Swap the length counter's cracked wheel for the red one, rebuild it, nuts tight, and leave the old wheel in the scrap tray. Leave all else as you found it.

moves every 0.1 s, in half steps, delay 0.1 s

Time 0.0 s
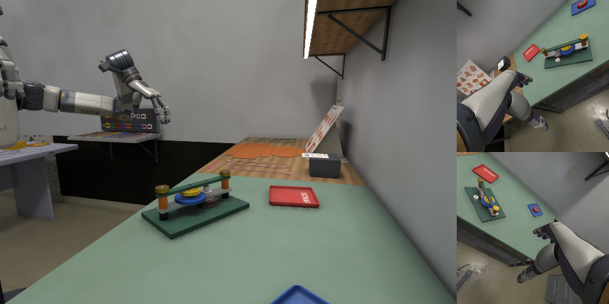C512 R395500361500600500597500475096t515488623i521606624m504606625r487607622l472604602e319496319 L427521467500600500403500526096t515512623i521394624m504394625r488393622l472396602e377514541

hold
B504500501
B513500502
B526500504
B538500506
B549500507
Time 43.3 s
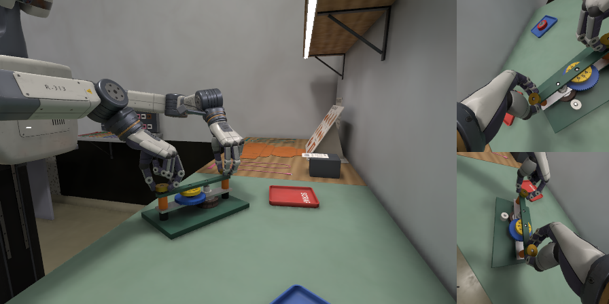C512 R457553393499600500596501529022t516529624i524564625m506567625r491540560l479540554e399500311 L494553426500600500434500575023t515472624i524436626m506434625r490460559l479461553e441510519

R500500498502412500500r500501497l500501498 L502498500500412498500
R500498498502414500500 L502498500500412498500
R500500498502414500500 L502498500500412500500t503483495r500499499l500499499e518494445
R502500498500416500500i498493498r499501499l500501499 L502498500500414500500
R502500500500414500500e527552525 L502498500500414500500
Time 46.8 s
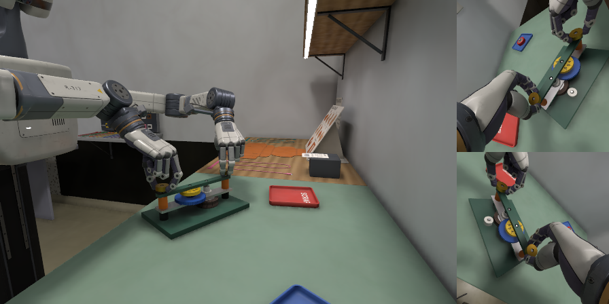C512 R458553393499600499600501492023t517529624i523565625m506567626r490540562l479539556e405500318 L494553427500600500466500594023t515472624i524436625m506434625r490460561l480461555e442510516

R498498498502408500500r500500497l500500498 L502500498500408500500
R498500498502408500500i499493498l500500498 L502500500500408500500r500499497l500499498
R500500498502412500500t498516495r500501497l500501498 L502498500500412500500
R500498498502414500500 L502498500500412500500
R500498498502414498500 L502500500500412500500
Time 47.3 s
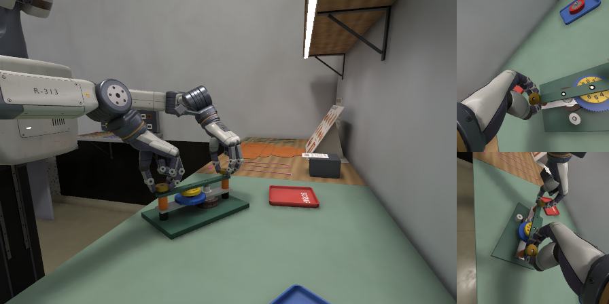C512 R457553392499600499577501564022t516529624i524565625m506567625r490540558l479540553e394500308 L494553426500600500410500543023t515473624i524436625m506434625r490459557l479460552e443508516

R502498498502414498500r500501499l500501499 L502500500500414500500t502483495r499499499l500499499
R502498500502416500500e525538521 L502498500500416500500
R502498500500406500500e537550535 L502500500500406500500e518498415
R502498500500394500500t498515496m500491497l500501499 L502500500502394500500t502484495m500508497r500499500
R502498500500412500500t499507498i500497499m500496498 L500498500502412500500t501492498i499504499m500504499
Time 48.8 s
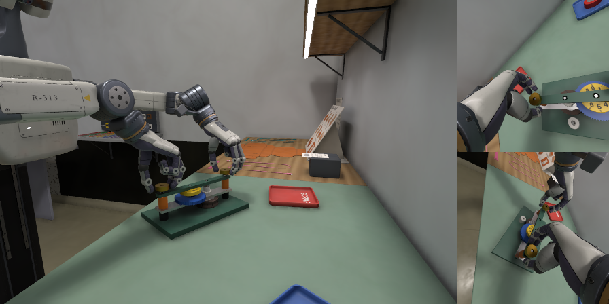C512 R457553392500600500578500562038t515520625i524573625m506573625r490540564l479539557e394504307 L494553426500600501411499545038t515480624i524427625m506427625r490459564l479461558e443508514

R502500502500590500500l500500502 L500500502498590500500r500500502
R502502502500588500500 L500502502498588500500
R504500500500588500500 L502500502498588500500
R504500500500590500500t500504500i500496500m500496500e558502558 L500500500498588500500t500496500i500503500m500504500
R502500500500596500500t500505500i500494500m500495500 L502500500498594500500t500495500i500505500m500505500
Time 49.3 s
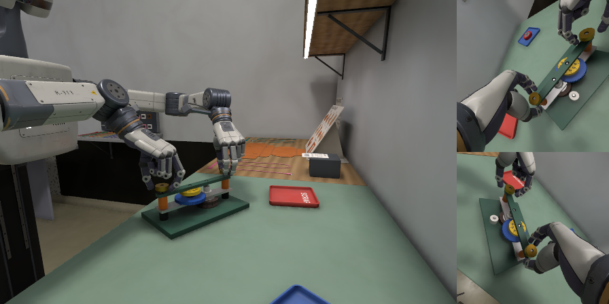C512 R458553393500600501599500490038t515520625i524573626m506573625r490540565l479539559e402506315 L494553427500600501468499595038t515480624i523427625m506427625r490460566l478461559e442509518

R502502502498604502500t500505500m500495500e566494582 L500502500500604500500t500495500i500505500m500505500e520522423
R500502502498582502500t500505500i500494500m500495500e552484569 L500500500498584500500t500496500i500505500m500505500
R500500500498540502500t500505500i500494500m500495500 L498500500498542500500t500496500i500505500m501500500
R498500498t499505500i500494500m500499500 Lt500501500i500505500m500499500
Rt500501499i499498499m500498499 L498498500t500499500i500501500m500502500
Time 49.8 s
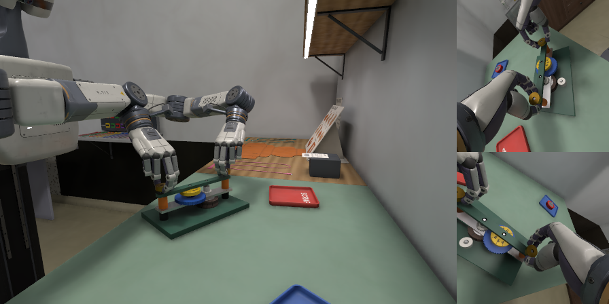C512 R458553393500600500575500434025t515526625i524565626m506568626r490540566l479539559e414504329 L494553427499600499529501596027t516474625i524434626m506432626r490460566l478461559e446513504

Rt500508498i499496499m500495498l500501499 Lt500492498i500503499m500506498r500500499l500500499
R498502500500490500500t501514496i498493498m500491497r500500497l501501498e496490494 L502500500502490500500t500489497i499504498m500507498r500500497l501500497
R498500500500454500500t501518495i498490497m500490496l501501497e477476467 L502500500502454500500t500491498m500505498
R498500500500418500500 L500500500502416500500t500489497i499505498m500506498r500500497
R496500500500402500500m500490497r500500497l500500498 L500500500500400498500t500488497i499506499m499507498r500500497l501500498
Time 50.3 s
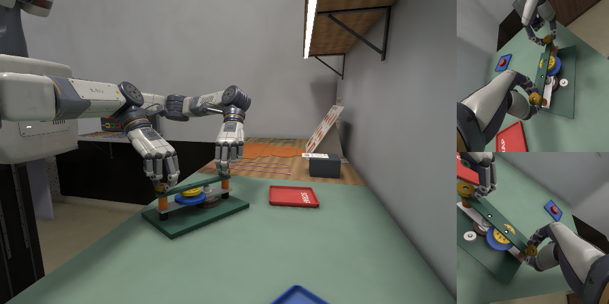C512 R458553393500600500587500450022t516528624i524564626m506567625r491540563l479540557e413502327 L494553427499600501509499600024t516473624i524435625m507434625r490460563l479461557e445512507

R498500500500402500500l500500498e438492430 L500500498498402498500t501486496m499508497l501500498
R498500498500404500500r500500497l500500498 L500500498498406498500t502484496i499508498m499509497r500500497l500500498e489492534
R498500498500404500500 L500500500500406500500r500500497l500500498
R498500498500406500500t499517495r499500497l500501498 L502500500500406500500l500500498
R498500498502408500500 L502500500500408500500r500499497l500499498
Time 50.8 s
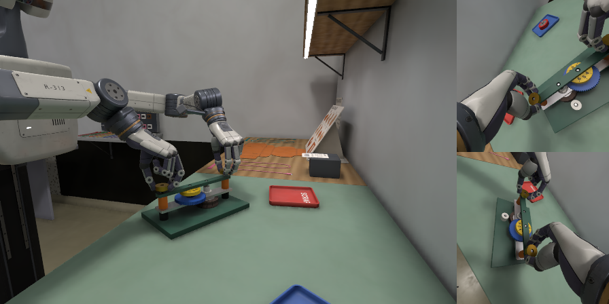C512 R458553393500600499595500532022t516528624i524564626m506567626r491540560l479540554e398500311 L494553426500600500432500573023t515472624i524435625m506434625r490460559l479461554e441510519

R498500498502412500500 L502500500500410500500
R500500498502414500500r500501498l500501498 L502500500500412500500
R502500498502416500500 L502500498500416500500
R502500498500416500500e518530515 L502500498500416500500r499499499l500499499
R502500498500410500500t501517495r500502499e531552529 L502500500500410500500
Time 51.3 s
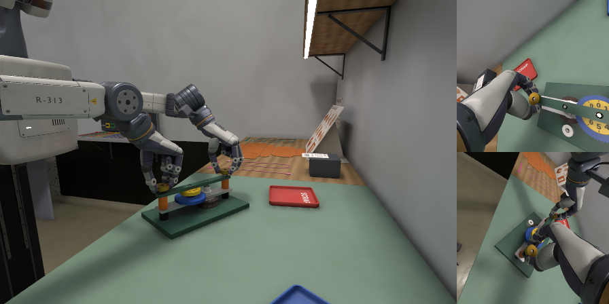C512 R457553392500600500547500588022t515528624i524564625m507567626r490541557l478542551e394501308 L494553426500600500400500505023t516473624i524435625m506434625r490459557l479460552e445510510

R502500498500398502500 L502500500500400500500
R502500500502402502500 L502498500502402500500t500484496r500498499
R502494500502436500500 L500496500502438500500
R500492500500476500500 L500492500e503490476
Le502484500
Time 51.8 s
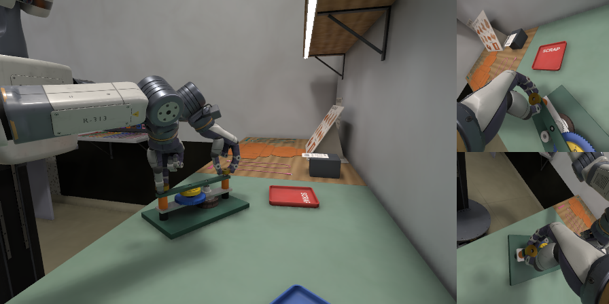C512 R457552392500600501479499598022t516528624i524564625m507567626r490543556l478542551e404510317 L495553426500600500420500440023t515473624i524436625m506434625r490457556l478459551e448512490

R500494502 L498494500
hold
hold
R500500500
hold
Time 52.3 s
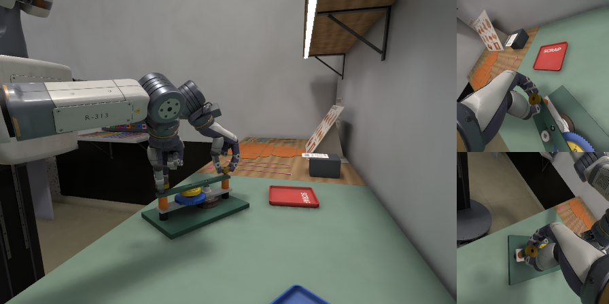C512 R458552392500600500479500598022t516528624i524564625m507567626r490543556l478542551e404509318 L494552426500600500420500440023t515473624i524436625m506434625r490457556l478459551e448510490

hold
R500492500 L500490500e502480502
R500478500 L500478500e504462500
R506470496500516500500 L504470494500516500500e502462510
R518470492500536500500 L508470484500538500500e500470518
R532478483500552500500 L515480470500554500500e499482520
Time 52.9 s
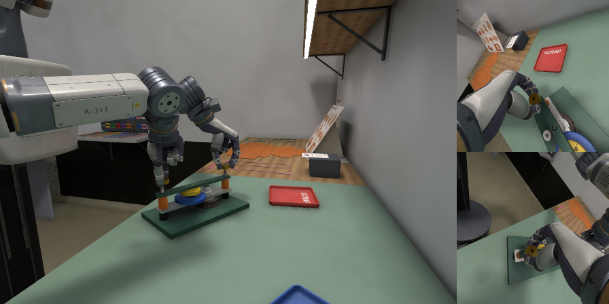C512 R458547391500600500486500599022t516528624i524564625m507567626r490543556l478542551e403507316 L495547425500600500416501446023t515473624i524436625m506434625r490457556l478459551e448503492

R543488477500560500500 L521490455500562502500e500488508
R551498471500564500500e481488481 L525498447500568502500e498508506
R555504468500566500500e482486483 L526502443498570500500
R555506470500564498500e488484488 L528506445498568498500
R551516473500564498500e490490490 L525516447498568500500
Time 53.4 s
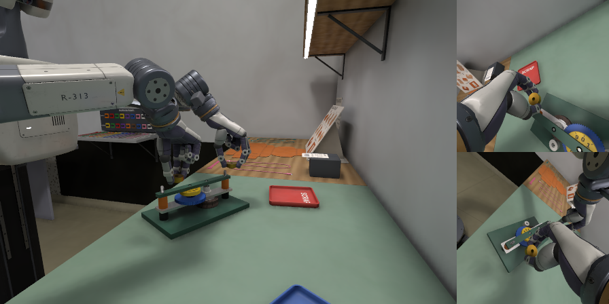C512 R469545386499600500534500594022t516528624i524564625m507567626r490543556l478542551e400504312 L500545415499600501400499494023t515473624i524436625m506434625r490457556l478459551e448503493

R549522473500566498500 L525524449498570500500
R547528475500564500500 L525530451498570500500
R541538479500564500500 L521538457498568498500
R537544481500566500500 L519546461498570498500
R530550485500566498500 L515552470498570500500
